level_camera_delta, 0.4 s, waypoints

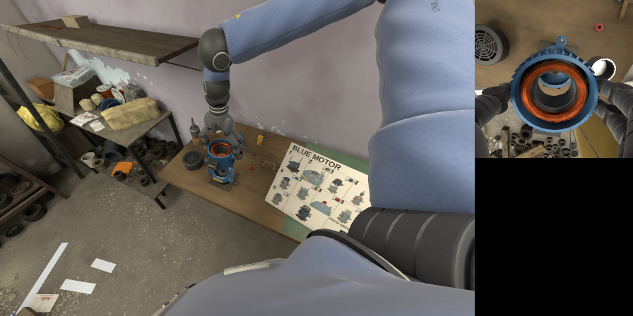R -69 484 469, -3 100 -1, 94 3 -33, 105, tips 0 -65 177, 15 63 178, -15 63 178. Base. Head -20 49. Camera 712, 0 76 65, 100 0 0

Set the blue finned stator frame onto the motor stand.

R500529501500500500485t500550491i500459495m500459495 B500500500 E500500
